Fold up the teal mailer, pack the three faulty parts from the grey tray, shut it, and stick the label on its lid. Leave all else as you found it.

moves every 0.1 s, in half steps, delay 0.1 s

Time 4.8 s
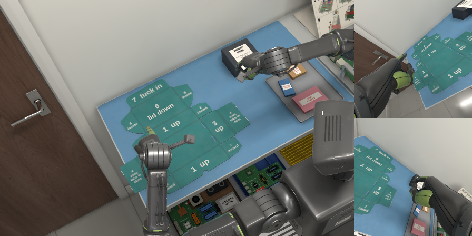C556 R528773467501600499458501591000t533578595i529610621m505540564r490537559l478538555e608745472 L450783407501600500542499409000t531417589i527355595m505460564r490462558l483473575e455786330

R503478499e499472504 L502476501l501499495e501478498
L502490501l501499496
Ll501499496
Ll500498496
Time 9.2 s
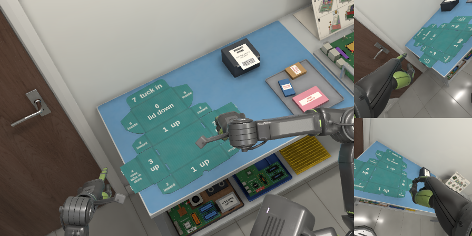C556 R505769411501600499480501598000t533578595i529610621m505540564r490537559l478538555e584739398 L411785373508600496516495402000t531417589i527355595m505460564r490462559l479462554e402785296

L490526516497508490500e500524517
L491530518495510490500e500528517
L495532521495510490500e500522523
L498534525494512492500e501524528
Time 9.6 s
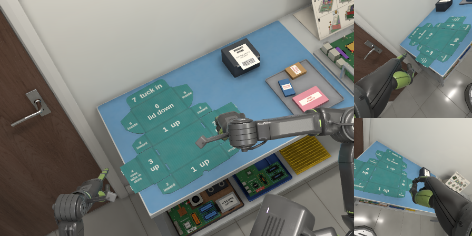C556 R504769411501600499480501598000t533578595i529610621m505540564r490537559l478538555e584739398 L409792377515598492509490401000t531417589i527355595m505460564r490462559l479462554e402790299

L500532530496514492500e501524532
L505532534496516492500e502522537
L511534536496518494500e502516537
L514532539495518496500e502512541
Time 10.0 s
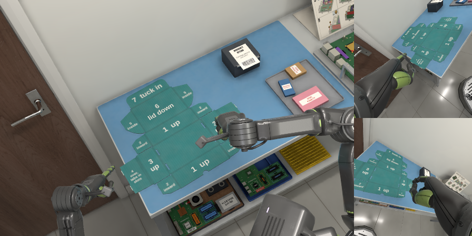C556 R504769411501600499480501598000t533578595i529610621m505540564r490537559l478538555e584739398 L410800384520597486496486401000t531417589i527355595m505460564r490462559l479462554e402794306

L515528541494520498500e503506546
L519524543494520498500e503500546
L521520541496520501500e504496544
L520518541494522504500e505492546
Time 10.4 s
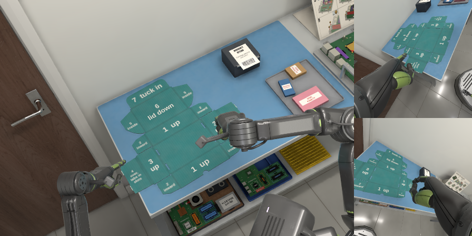C556 R505770411501600499480501598000t533578595i529610621m505540564r490537559l478538555e584739398 L414806393519596478481482404000t531417589i527355595m505460564r490462559l479462554e403796316

L520512539495522507500e505484546
L518508538495520507500e506482542
L517504536495518509500e507478541
L514502532496516511500e506472538
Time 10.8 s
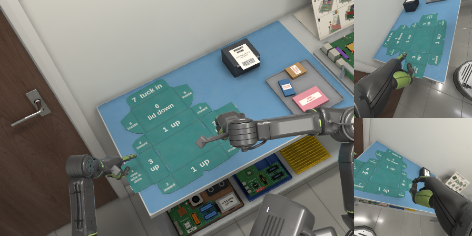C556 R505769411501600499480501598000t533578595i529610621m505540564r490537559l478538555e584739398 L417809401511595472467477408000t531417589i527355595m505460564r490462559l479462554e404793327

L511498529496516511500e507472534
L508494526496514511500e508472532
L505492523495512513500e508470531
L502490518497512514500e507470524
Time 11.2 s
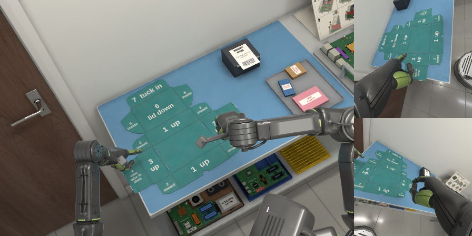C556 R505770411501600499480501598000t533578595i529610621m505540564r490537559l478538555e584739398 L418809408498594467458469414000t531417589i527355595m505460564r490462559l479462554e406787335

L501486515497510514500e507472522
L498488512496508511500e506476519
Re498498499 L498486512499506510500e507474515
L497488508499506510500e506480508
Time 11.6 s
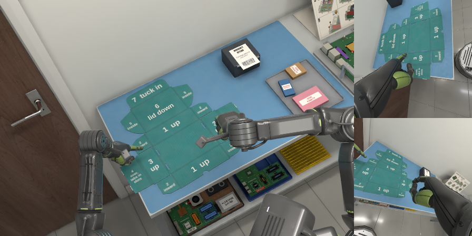C556 R505769411501600499480501598000t533578595i529610621m505540564r490537559l478538555e584739398 L418807412488593465455463418000t531417589i527355595m505460564r490462559l479462554e407780340

L498488506499504508500e505484510
L499490504498502506500e504484506
L499492502499502504500e503492503
Le501498503
